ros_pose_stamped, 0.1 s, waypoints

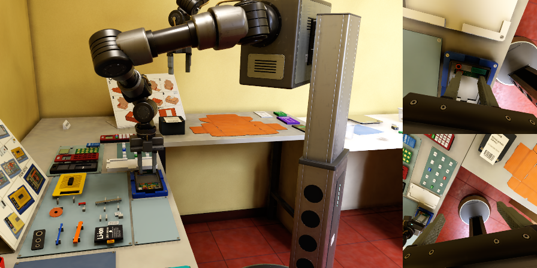R 526 -43 335, 0 0 -100, 0 -100 0, 110. L 398 318 28, 0 0 -100, -69 -72 0, 35. Base. Camera -372 1175 476, 52 -81 -27, -84 -54 2
right_pose: {position: {x: 0.5257, y: -0.0431, z: 0.3349}, orientation: {x: 1.000, y: 0.000, z: 0.000, w: 0.000}}
right_gripper: {position: 0.1100}
left_pose: {position: {x: 0.3983, y: 0.3183, z: 0.0284}, orientation: {x: 0.927, y: -0.375, z: -0.002, w: 0.001}}
left_gripper: {position: 0.0347}
base: {forward: 0.0000, left: 0.0000, turn_left: 0.000}

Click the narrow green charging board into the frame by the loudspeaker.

right_pose: {position: {x: 0.5255, y: -0.0426, z: 0.3350}, orientation: {x: 1.000, y: 0.000, z: 0.000, w: 0.000}}
left_pose: {position: {x: 0.3983, y: 0.3185, z: 0.0232}, orientation: {x: 0.930, y: -0.368, z: -0.002, w: 0.001}}
base: {forward: -0.0001, left: 0.0000, turn_left: 0.000}
